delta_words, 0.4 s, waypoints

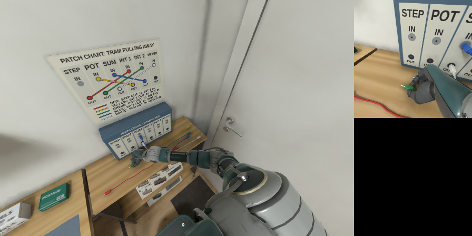R -264 721 311, -44 84 -31, -56 1 83, 1, tips 16 36 124, 16 58 125, 6 44 69, -9 40 60, -21 40 55. Base. Camera 735, 0 71 70, 100 0 0

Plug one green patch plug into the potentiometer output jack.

R up 3t500507498i501493498m500500496r500500498l500501497 B500500500
